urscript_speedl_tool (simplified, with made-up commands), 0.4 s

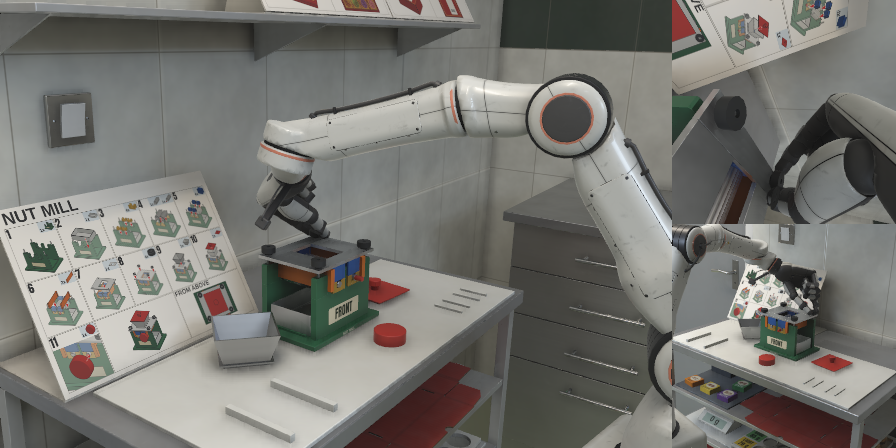R -38 364 1256, 52 70 49, -68 -1 73, 7, tips 18 46 177, 22 84 177, 10 64 89, -14 61 79, -31 59 72. Base. Camera 530, 0 27 96, 100 -2 0

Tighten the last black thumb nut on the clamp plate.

speedl(in_tool([-0.001, 0.001, -0.002, 0.07, 0.01, 0.09]), a=5)
rq_move(255)
set_thumb([0.002, 0.000, -0.002])
set_index([-0.002, 0.002, 0.002])
set_middle([0.000, 0.000, 0.000])
set_ring([0.000, 0.000, 0.000])
set_little([0.000, 0.000, 0.000])
set_base([0.000, 0.000, 0.000])
